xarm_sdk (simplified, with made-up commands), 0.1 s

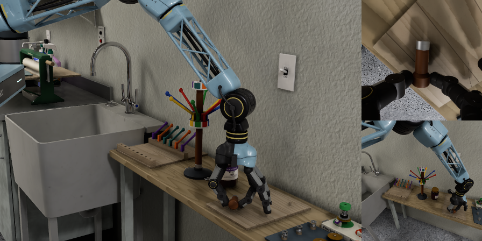R 828 -159 46, 0 -1 -100, 97 -26 0, 23, tips 0 -25 175, 30 95 176, 0 21 178, -30 94 176. Camera 579 -1423 612, 7 96 -25, 100 -7 1
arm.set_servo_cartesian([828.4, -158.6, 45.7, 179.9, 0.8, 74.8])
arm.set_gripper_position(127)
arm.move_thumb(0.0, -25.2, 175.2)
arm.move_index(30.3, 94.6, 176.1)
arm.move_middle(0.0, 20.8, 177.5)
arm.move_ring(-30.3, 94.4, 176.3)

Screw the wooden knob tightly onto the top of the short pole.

arm.set_servo_cartesian([828.5, -158.5, 42.5, 179.9, 0.8, 74.9])
arm.set_gripper_position(46)
arm.move_thumb(0.0, -14.5, 171.4)
arm.move_index(30.3, 94.5, 176.2)
arm.move_middle(0.0, 4.5, 171.7)
arm.move_ring(-30.3, 94.3, 176.4)
